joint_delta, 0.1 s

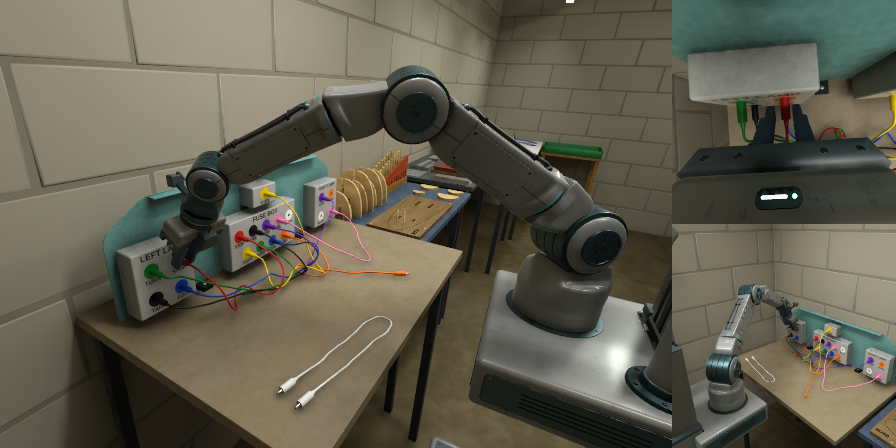R joints -33 52 -13 68 -8 36 36, 748 274 134, 49 -4 -87, -6 -100 1, 23. Torso joints 555. Base. Camera 172 723 492, 42 -83 -37, -88 -46 4

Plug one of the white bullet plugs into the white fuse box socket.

R493485496521498495504500 B500500500
